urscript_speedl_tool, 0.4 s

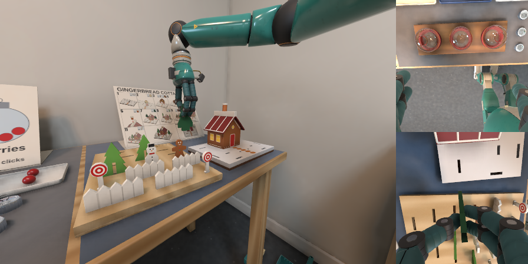R -43 12 440, 5 100 -6, 59 -8 -80, 0, tips 0 -7 145, 12 8 146, -12 9 146. L -416 -131 -56, 0 100 0, 83 0 56, 126, tips 0 75 145, 12 -74 147, -12 -74 147. Base. Head -34 10. Camera 166, 0 18 98, 100 0 0

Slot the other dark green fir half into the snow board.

speedl(in_tool([0.146, 0.010, 0.097, -0.02, 0.01, -0.03]), a=5) # right
rq_move(255) # right
set_thumb([0.000, 0.000, 0.000]) # right
set_index([0.000, 0.000, 0.000]) # right
set_middle([0.000, 0.000, 0.000]) # right
speedl(in_tool([0.000, 0.000, 0.000, 0.00, 0.00, 0.00]), a=5) # left
rq_move(0) # left
set_thumb([0.000, 0.000, 0.000]) # left
set_index([0.000, 0.000, 0.000]) # left
set_middle([0.000, 0.000, 0.000]) # left
set_base([0.000, 0.000, 0.000])
set_head([0.00, 0.00])
